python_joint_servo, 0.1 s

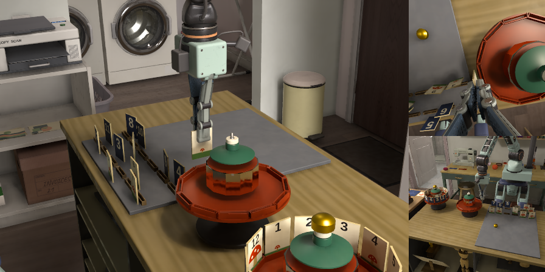R joints 29 35 10 96 -7 50 -20, 510 -195 164, -1 1 -100, 6 -100 -1, 2. Torso joints 400. Base. Camera 119 -1088 582, 37 84 -40, 91 -42 -3
arm.servo_j([0.513, 0.619, 0.170, 1.680, -0.125, 0.864, -0.349])
arm.gripper.move(0.002)
torso.move(0.400)
base.move(0.000, 0.000, 0.000)

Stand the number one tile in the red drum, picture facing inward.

arm.servo_j([0.529, 0.635, 0.168, 1.654, -0.127, 0.869, -0.373])
arm.gripper.move(0.000)
